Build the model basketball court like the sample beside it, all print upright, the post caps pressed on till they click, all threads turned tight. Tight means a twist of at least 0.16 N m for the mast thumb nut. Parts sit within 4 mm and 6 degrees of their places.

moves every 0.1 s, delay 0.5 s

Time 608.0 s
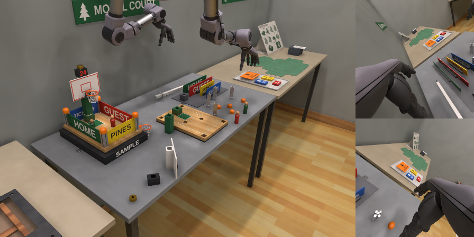C529 R601630644500600500563500578096t515488623i526605624m505606625r484606622l460602603e537563564 L481604678500600500437500422096t515512623i526395624m505394625r484394622l460398603e420574595

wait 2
Lr501511501l500502501
Lr504542494l505524507
Lr505564467l511553495
Lr504553447l512561468
Lr501525456l508541453
Lr500505477l502513464
Lr500501493l499499484
Lr500500495l500499494
Lr500499496l500500496 B500498501
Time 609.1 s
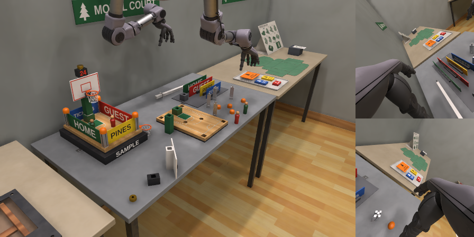C529 R601630644500600500563500578096t515488623i526605624m505606625r484606622l460602603e537563564 L481604678500600500437500422096t515512623i526395624m505394625r487435615l466423610e420574595

B501492504
B501485508
B502476513
B503468517
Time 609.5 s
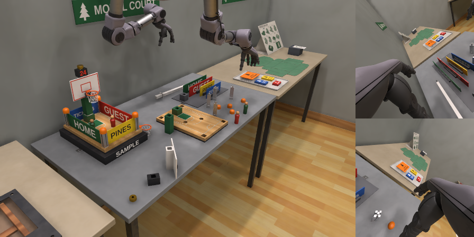C529 R601630644500600500563500578096t515488623i526605624m505606625r484606622l460602603e537563564 L481604678500600500437500422096t515512623i526395624m505394625r489461570l473463564e420574595

B504461521
B505455524
B505449527
B506444530
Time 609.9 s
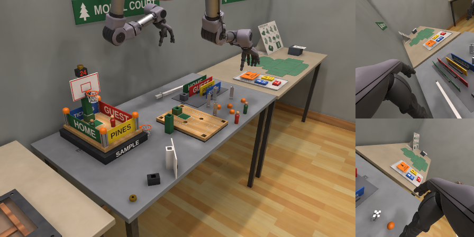C529 R602630644500600500562500578096t515488623i526605624m505606625r484606622l460602603e539563563 L482604676500600500438500422096t515512623i526395624m505394625r489460566l473463560e421574593

B507438533
B507436534
B507432536
B508429538
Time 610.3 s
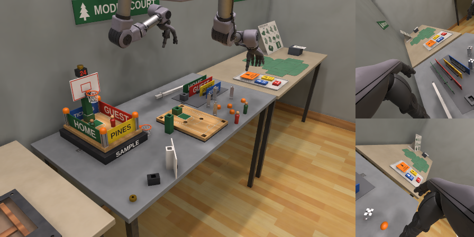C529 R610631643500600500557500582096t515488623i526605624m505606625r484606622l460602603e552563558 L487604668500600500443500418096t515512623i526395624m505394625r489460566l473463560e432574581

B509427539
B509427539
B508427539
B508429538
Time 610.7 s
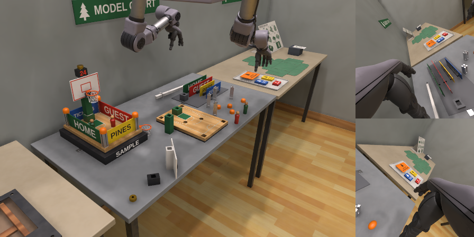C529 R622630641500600500549500587096t515488623i526605624m505606625r484606622l460602603e572563552 L497604655500600500450500413096t515512623i526395624m505394625r489460566l473463560e451574563

B508431537
B508433536
B507437534
B506442531
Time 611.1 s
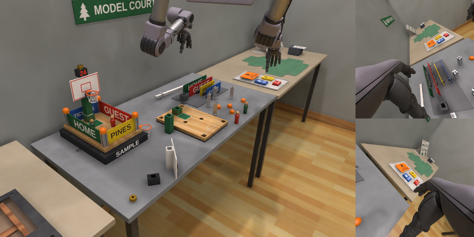C529 R636630641500600500539500592096t515488623i526605624m505606625r484606622l460602603e597563547 L511604640500600500461500408096t515512623i526395624m505394625r489460566l473463560e475574544

B505448528
B505453525
B504460521
B503466518
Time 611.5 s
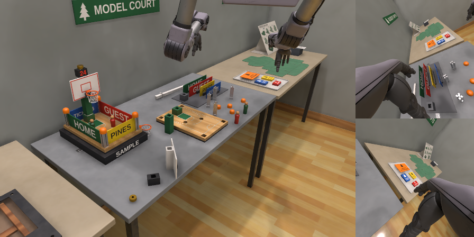C529 R651630643500600500529500596096t515488623i526605624m505606625r484606622l460602603e622563545 L526604628500600500471500404096t515512623i526395624m505394625r489460566l473463560e501574528

B502473514
B502481510
B501490506
hold
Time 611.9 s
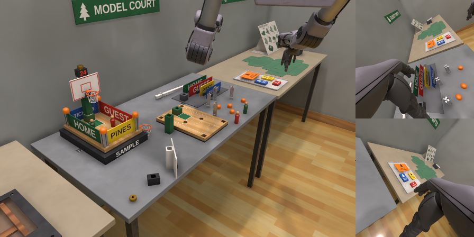C529 R661630645500600500521500598096t515488623i526605624m505606625r484606622l460602603e641563545 L539604620500600500479500402096t515512623i526395624m505394625r489460566l473463560e522574518

hold
hold
hold
hold
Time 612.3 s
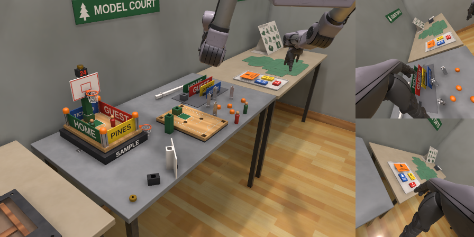C529 R667630646500600500516500599096t515488623i526605624m505606625r484606622l460602603e651563545 L546604616500600500484500401096t515512623i526395624m505394625r489460566l473463560e533574514

R500502500 L500501500
R500507500e500507500 L500507500e500507500
R500515500e500516500 L500516500e500516500
R500523499e500522500 L500523499e500522500
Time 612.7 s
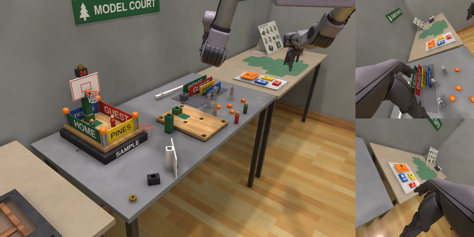C529 R667630647500600500516500599096t515488623i526605624m505606625r484606622l460602603e651563545 L546604615500600500484500401096t515512623i526395624m505394625r489460566l473463560e534574513

R500524500e501522501 L500524500e501522499
R500523500e500522500 L500523500e500522500
R500516500e499521499 L500516500e499520501
R500507500 L500506500
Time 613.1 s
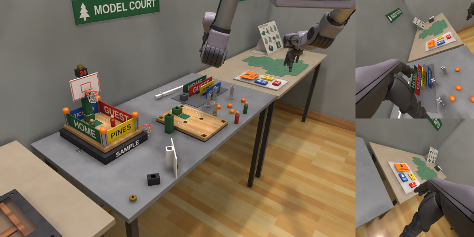C529 R667633647500600500516500599096t515488623i526605624m505606625r484606622l460602603e651564545 L546606616500600500484500401096t515512623i526395624m505394625r489460566l473463560e534575513

hold
L500500501
hold
hold
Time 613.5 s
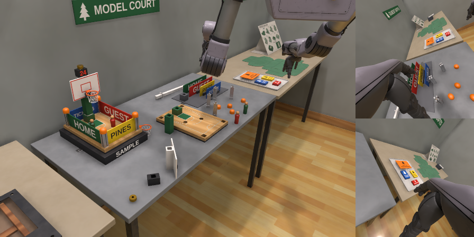C529 R667642646500600500516500599096t515488623i526605624m505606625r484606622l460602603e651573546 L546616615500600500484500401096t515512623i526395624m505394625r489460566l473463560e534584513

L501506495t500498501i500501501m500502500
L503514490500499500500t500495501i500505501m500505500
L506526481500498500500t500492501i499508501m500508500
L508535475500498500500t500490501i499509500m500510500
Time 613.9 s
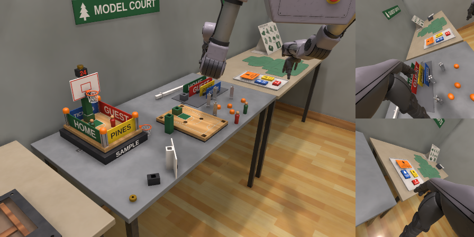C529 R667643647500600500516500599096t515488623i526605624m505606625r484606622l460602603e651576545 L546617616500600500484500401096t515512623i526395624m505394625r489460566l473463560e534587513

L509541470500498500500t500490500i499506499m500511500
L509543469500497500500t500489500m500511500
L509544469t500489500i500504499m500511500
L508542473500498500500t500489500i499507499m500511500
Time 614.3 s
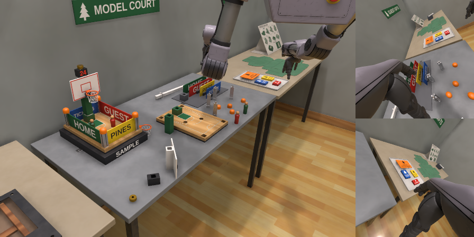C529 R667643647500600500516500599096t515488623i526605624m505606625r484606622l460602603e651576545 L546621613500600500485500401096t515509624i525400626m505397625r489460566l473463560e535587511

L506541479500498500500t500489500i499509500m500512500
L504536487t500489500i499510500m500512500
L501530494t500491500i499511500m500505500
L500521498t500498500i499510500m500504500
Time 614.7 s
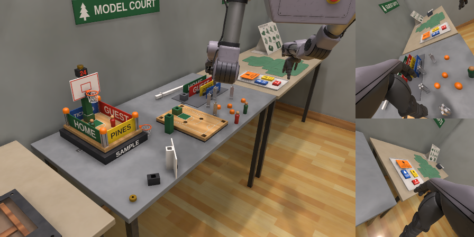C529 R667643647500600500516500599096t515488623i526605624m505606625r484606622l460602603e651576545 L550638600500600500489500401072t515496624i525408626m505410625r489460566l473463560e544586497

L500511500t500498500i500505500m500502500
Lt500498500
Lt501484497i500507499m500508498r500499498l500499498
Lt500499500i500501500m500501500r500499500l500499500
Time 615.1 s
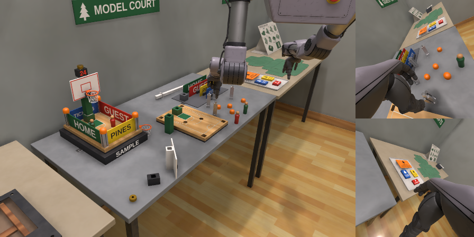C529 R667643647500600500516500599096t515488623i526605624m505606625r484606622l460602603e651576545 L553655592500600500490500400046t515483624i524419626m505425625r489460566l473463560e550585491

Lm500499500r500500501
Lr500501501l500500501
hold
hold
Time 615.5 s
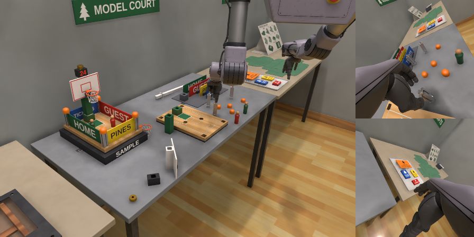C529 R667643647500600500516500599096t515488623i526605624m505606625r484606622l460602603e651576545 L553659592500600500490500400038t515480624i523426626m505427625r489460566l473463560e550585492

L500505501
L500511501500499499500
L500516501
L499519500t500497500i500502500m500501500
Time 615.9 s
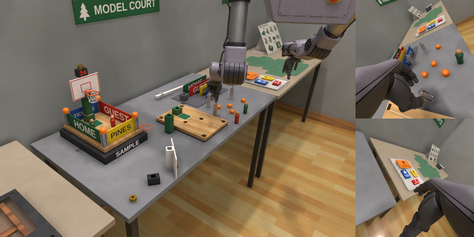C529 R667643647500600500516500599096t515488623i526605624m505606625r484606622l460602603e651576545 L553659592500600500490500400036t515479624i523427625m505428625r489460566l473462560e551585492

L500517500t500495500i500505500m500505500
L500513500t500498500i500502500m500502500
L500507500t500494499i500503500m500502500r500500499l500500499
L500502500t500499500m500501500r500499500l500501500
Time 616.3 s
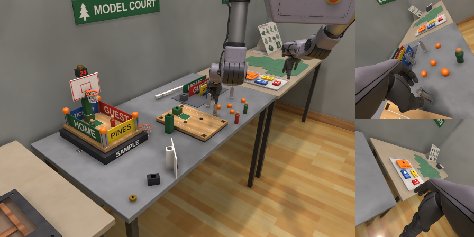C529 R667643647500600500516500599096t515488623i526605624m505606625r484606622l460602603e651576545 L553662593501600500491500400037t515479624i523427625m505427625r489460566l473462560e551586493

Lt500495499i500503499m500502499
Lt500491498i500505499m500505499r500499498l500500498
Lt500499500i500503500m500502500r500501500l500499500
Lt500499501i500503501m500503501r500501500
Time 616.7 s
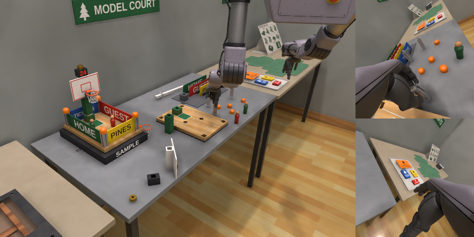C529 R667643647500600500516500599096t515488623i526605624m505606625r484606622l460602603e651576545 L553668593501600500491500400030t515476624i523430625m505430625r489460566l473462560e551587495

Lt500505501i500498500m500503501l500500501
Lm500504500
Lm500505500
Lm500505500
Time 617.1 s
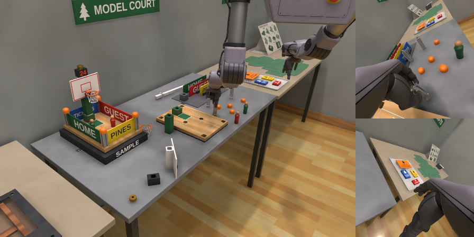C529 R667643647500600500516500599096t515488623i526605624m505606625r484606622l460602603e651576545 L553669593501600500491500400021t515469623i522434625m505433624r489459565l473462558e551587496

Li500499500m500505500
Lm500505500
Lt500493499i500502500m500502499
Lt501485496i500506499m500504497r500499498l500500498
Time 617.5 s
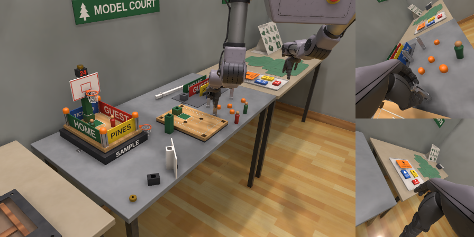C529 R667643647500600500516500599096t515488623i526605624m505606625r484606622l460602603e651576545 L553669593501600500491500400024t515473624i522433625m505437625r489460566l473462559e551587496

Lt502478494i499509498m500507496r500500497
L500496500t501482495m500510495l500500497
L500489500i499507498m500513494r500500497
L498481497500498500500r500500497l500500498
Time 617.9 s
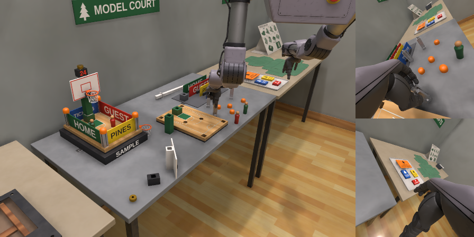C529 R667643647500600500516500599096t515488623i526605624m505606625r484606622l460602603e651576545 L553668593501600500491500400023t515475624i522432625m505441626r489460566l473462559e551587496

L496475491499495501500t500484495l500500498
L492478482497491501500r500500497l500500498
L489486473496487501500
L485495467496484502500i500505499r500499497l500499498
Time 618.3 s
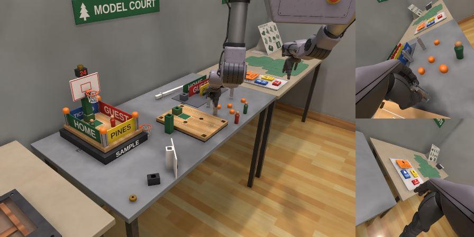C529 R667643647500600500516500599096t515488623i526605624m505606625r484606622l460602603e651576545 L553667593501600500491500400017t516469624i522436624m505439626r489460563l473462557e551587495

L485498465496482502500
L486498465495482502500
R500500500 L485498465495482502500r500499499l500499498
L485499466495483502500
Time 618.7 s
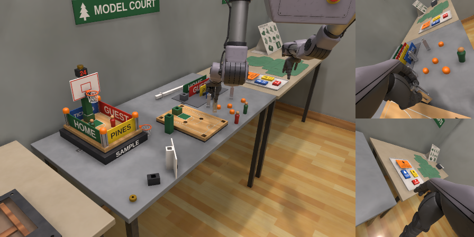C529 R667643647500600500516500599096t515488623i526605624m505606625r484606622l460602603e651576545 L550658587500600497501497400017t515470624i522437624m505439625r489460559l473462554e551585489

L485498466496482502500
L485498466496482502500r500499499l500499499
L485498466495483502500
L485498467495483502500
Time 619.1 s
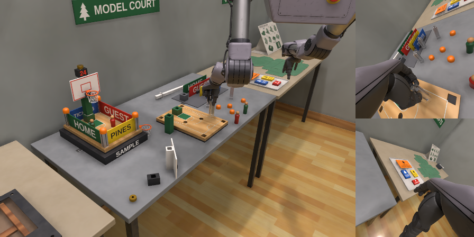C529 R667643647500600500516500599096t515488623i526605624m505606625r484606622l460602603e651576545 L544657572499600491527491404017t515470624i522437625m505439625r488459557l473461553e552580478

L485498466495482503500
L485499465495482502500
L486501467495483502500
L489505475496487502500
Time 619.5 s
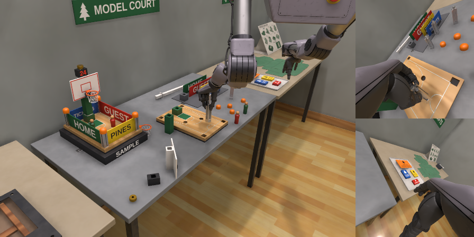C529 R667643646500600500516500599096t515488623i526605624m505606625r484606622l460602603e651576545 L538656557500599485551487415017t515470624i522437625m505439625r488458556l472460551e552575469

L494512487498493501500
L498512495
hold
L500502501
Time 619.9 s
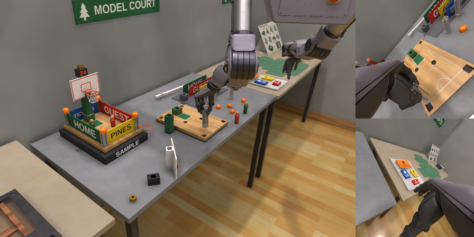C529 R667643647500600500516500599096t515488623i526605624m505606625r484606622l460602603e651576545 L532655542502598478571483432017t515470624i522437625m505439625r488458556l472460550e551570463

hold
L500500500
hold
hold
